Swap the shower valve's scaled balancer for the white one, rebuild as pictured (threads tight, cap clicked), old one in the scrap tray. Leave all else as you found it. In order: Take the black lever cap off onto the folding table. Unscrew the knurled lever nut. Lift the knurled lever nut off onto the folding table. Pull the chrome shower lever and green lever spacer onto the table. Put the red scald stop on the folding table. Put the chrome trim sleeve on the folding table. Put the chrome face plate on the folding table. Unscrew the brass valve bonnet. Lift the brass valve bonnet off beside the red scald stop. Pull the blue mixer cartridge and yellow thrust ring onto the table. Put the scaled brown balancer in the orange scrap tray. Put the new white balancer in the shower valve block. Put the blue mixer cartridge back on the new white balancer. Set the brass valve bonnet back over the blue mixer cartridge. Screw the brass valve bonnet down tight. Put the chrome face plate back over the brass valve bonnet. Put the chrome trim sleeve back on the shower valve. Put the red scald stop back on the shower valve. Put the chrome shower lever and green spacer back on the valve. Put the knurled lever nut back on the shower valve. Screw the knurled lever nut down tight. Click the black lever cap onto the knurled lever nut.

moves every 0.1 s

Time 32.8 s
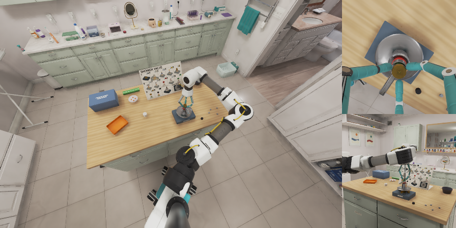C559 R530698391500600500593500537031t500478699i519511700m481512700e595637332 E441558

R500499499500572500500m499500500
R500499499500572500500e499492498
R500498499500572500500
R499498498500572500500
R500498498500572500500e499490497
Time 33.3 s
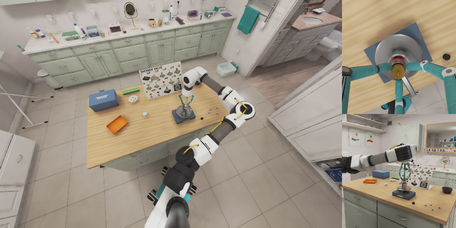C559 R530697391500600500573500431032t500478699i519511700m480512700e595633330 E441558

R500499498500572500500
R500499499500572500500
R500499499500572500500e498488497
R500498499500572500500
R499498498500571500500
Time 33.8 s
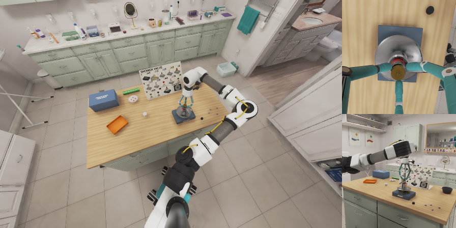C559 R530698392500600500478500402032t500478699i519511700m480512700e594628329 E441558

R499499498500571500500e496486497
R500499499500572500500
R500499499500572500500
R500499499500572500500e494483496
R500498498500572500500
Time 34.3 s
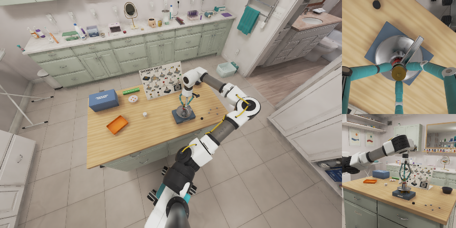C559 R530698392500600500405500468032t500478699i519511700m480512700e592620327 E441558

R500498499500572501500
R500498499500572501500e492481496
R500498499500568501500
R500499499500549500500
hold
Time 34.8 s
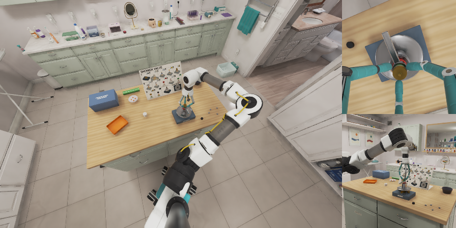C559 R530698392500600500417500555032t500478699i519511700m480512700e588611324 E441558

R500499498500509500500
hold
hold
hold
R499499499t500504500i495497500m505497500
R499500500500499500500
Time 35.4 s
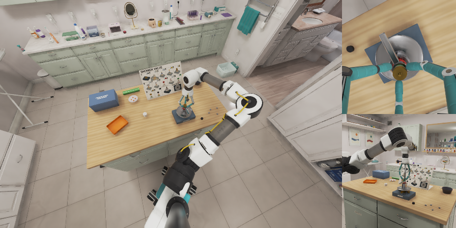C559 R530698392500600500419500559031t500478699i518511700m481511700e588610324 E441558

Rt500504500i495497500
Rt500501500i498499499m502499499
Rt500506498i490495496m509495496
R500499498500499500500t500511496i483491493m516491494
R500499498500494500500i484491494
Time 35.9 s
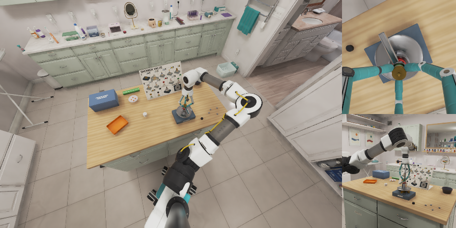C559 R530698392500600500418500558023t500482699i516509699m484509699e588610325 E441558

R499499498500485500500
R500499499500467500500t500510497i484491494
R500498499501449500500m516491494e509522507
R500498499501436500500t500511497i484490494m517492494
R500498499501431500500m518492494
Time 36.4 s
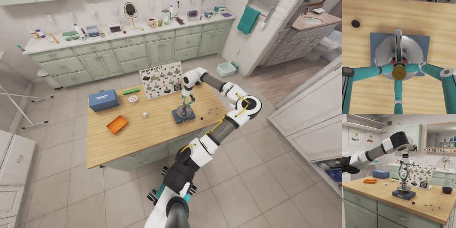C559 R530698392500600500400500502023t500483698i515509699m483508699e590616326 E441558

R499499499500430500500i484489494
R499499499500429499500t500513496i482487493m520491493e506524509
R499499498500429500500i481487493m520491493
R500498498501429500500t500514495i480487492m521491492
R500498498501429500500
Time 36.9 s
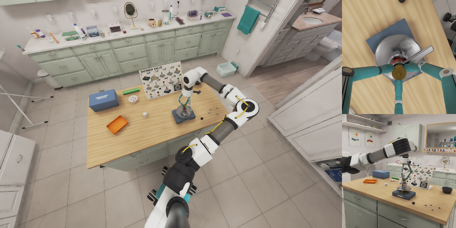C559 R530698392499600500446500416022t500483698i515509699m484509699e593624328 E441558

R500498498501429499500t500515495e503518507
R499498499501429499500i479487491m521490492
R500498499500429500500
R500499499500429500500
R500498498500429500500e502516505
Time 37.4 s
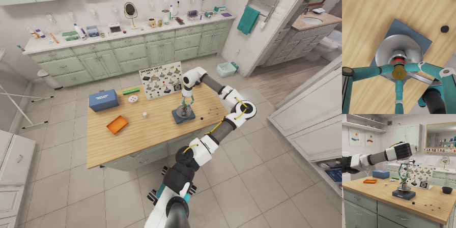C559 R530698392500600500543500410022t500483698i515508699m485509699e594630330 E441558

R500498498501429500500
R499498498501428500500
R500498499501428500500
R500498499501429500500e500513505
R500498498500429500500
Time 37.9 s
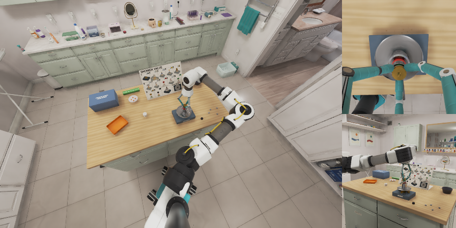C559 R530698392500600500599500490022t500483698i516508699m485509699e595635331 E441558

R500498498500429500500
R500499498500429500500
R499498498501429500500e500510503
R499498499501429500500
R499498499501429500500
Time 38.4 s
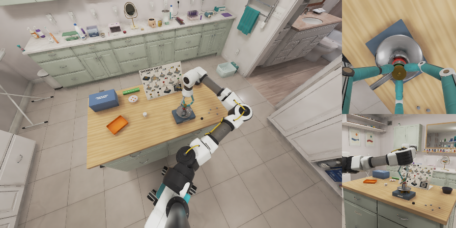C559 R529698392500600500569500573022t500483698i516508699m485509699e595639332 E441558

R500498499500429500500i478488491m521488492e499509504
R500498498500429499500
R500498499500429500500
R500498499500432500500e500509503
R500498498500451500500
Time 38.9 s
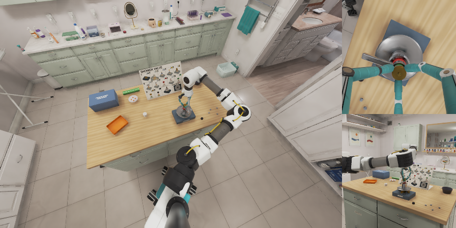C559 R530698392500600500466500594022t500483698i515510699m484508699e595642333 E441558

hold
hold
Rm522491492
R500498499500499500500t500514496i480486492
hold
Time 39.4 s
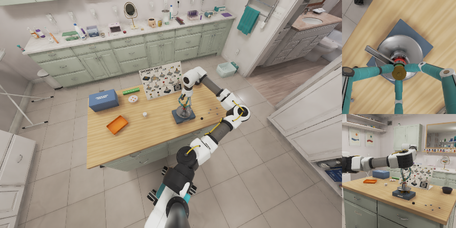C559 R529698392500600500453500588022t500483698i515509699m484509699e595643334 E441558

hold
hold
R500498498500503500500t500507498i489494496m511494496
R500498498500509500500t500500499i500501500m500499500
R500498498500528500500t500499500m499500500
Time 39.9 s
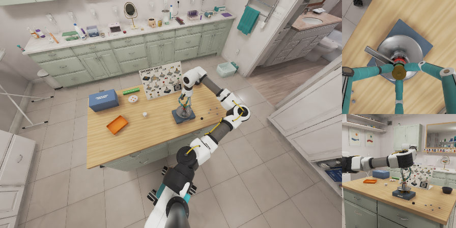C559 R530698392500600500458500591025t500482698i517509700m484510699e595643333 E441558

R500499499500548500500t500499500i501501500m498500500
R499499499500564500500t500498500i501501500m498501500e500496499
R500499499500570500500
R499499498500571500500i501501500
R500498498500572500500i502502500m499501500
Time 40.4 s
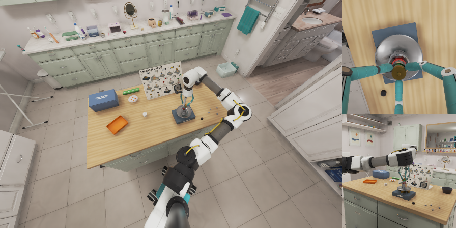C559 R529698392500600500545500589029t500479698i518510700m481511699e595641333 E441558

R500498498500572500500t500499501e500494498
R500498499500572500500t500498501
R500499499500572500500
R500499499500572500500
R500499498500572500500e499491498
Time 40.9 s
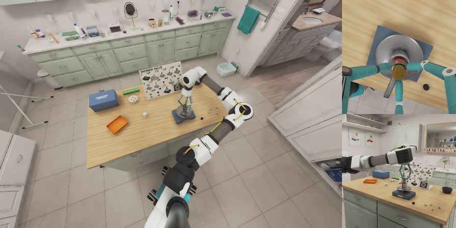C559 R530698392500600500600500507032t500478699i520512700m481511700e595637332 E441558

R500498498500572500500
R499498499500572500500e500494498
R499499499500572500500
R500499498500572500500
R500499498500571500500e499490497
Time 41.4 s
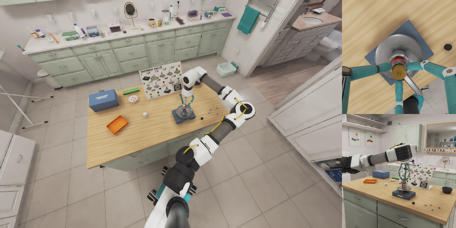C559 R530698392500600500557500418032t500478699i520512700m481511700e595632331 E441558

R500498498500571500500
R500498499500572500500
R500499499500572500500e497487497
R500499499500572500500
R500499498500572501500
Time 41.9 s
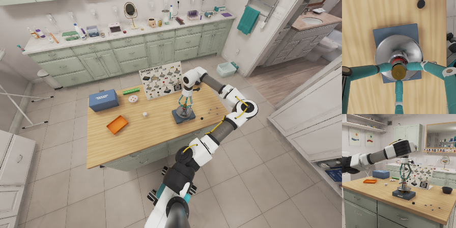C559 R530698392500600500459500409032t500478699i520512700m481511700e594627329 E441558

R500498499500572500500e496486497
R500498499500572500500
R500499499500572500500
R499499499500572500500e494483497
R500498498500572500500
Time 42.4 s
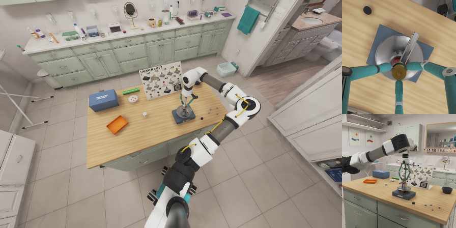C559 R530698392500600500402500478032t500478699i520512700m481511700e591619327 E441558

R499498498500571501500
R500499499500568501500
R500499499500549501500e493488498
R500499499500527500500
hold
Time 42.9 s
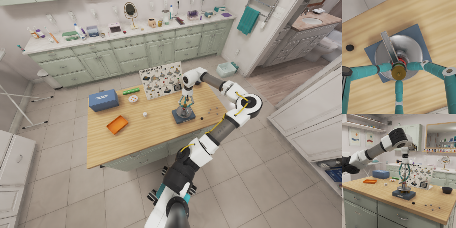C559 R530698392500600500419500558032t500478699i520512700m481511700e588611325 E441558

hold
R500498498
hold
Rt500504500i495497500m504497500
R501499499500499500500
Rt500504500i495497500m504497500
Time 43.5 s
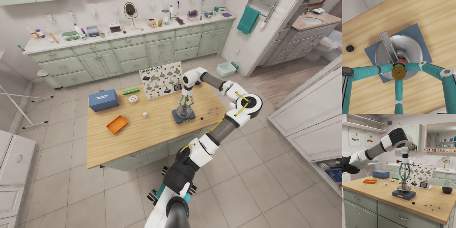C559 R530698392500600500419500558026t500480699i517510700m483510700e588611325 E441558

Rt500501500i498499499m501499499
Rt500506498i491494496m509495497
Rt500512496i483490493m517491494
R500499498500496500500t500516494i478488491m521488491
R500498498500491500500m520488492
R500498498500477500500
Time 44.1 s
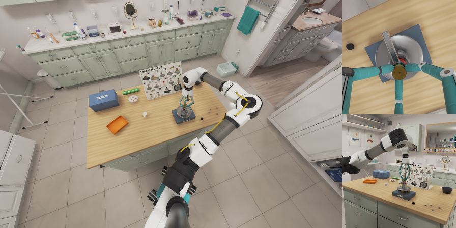C559 R530698392500600500416500555022t500483698i515510699m485509699e589612325 E441558

R500498499500458500500t500514496i479487492m520489492
R500498499501442500500e509524508
R500498499501433500500
R500498499501430500500
R500498498500429500500
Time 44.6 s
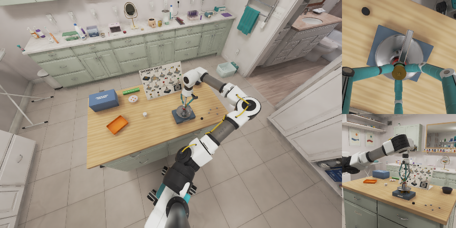C559 R530698392500600501402500482022t500483698i515510699m484508699e592619326 E441558

R499498498500429500500i480486492m521491492e505522508
R499498498500429500500
R500498498501429500500
R500498499501429499500
R500498499501428499500e502517507
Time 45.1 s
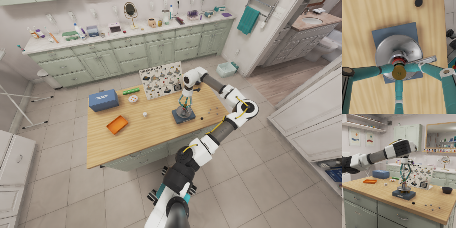C559 R530698392500600500473500404022t500483698i515509699m485509699e594626328 E441558

R500498498501428499500
R499498498500429500500
R500498498500429500500e502516505
R500498499500429500500
R500498499501429500500
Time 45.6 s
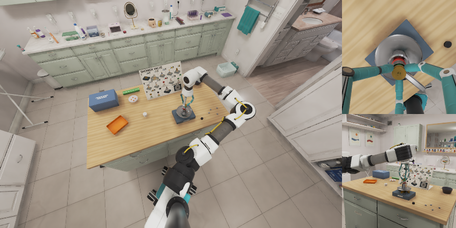C559 R530697392500600500569500427022t500482698i515509699m485509699e595632330 E441558

R500498499501429500500
R500498498501429500500e501513504
R500498498500429500500
R500498498500429500500
R500498499500429500500
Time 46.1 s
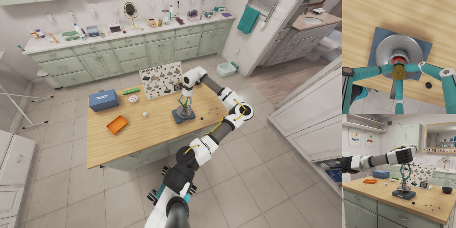C559 R530697392500600500600500510022t500482698i515509699m485509699e595637331 E441558

R499498498501429500500e500511504
R499498499501428500500
R499498498500428500500
R500498499500429500500m520488492
R500498498500429500500e499510504
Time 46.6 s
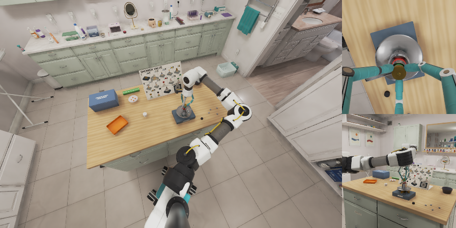C559 R530698392500600500534500594022t500482699i515509699m485509699e595640333 E441558

R500498499501429500500
R500498498501429500500
R500498498500441500500
R500498498500463499500
R500498499500483500500
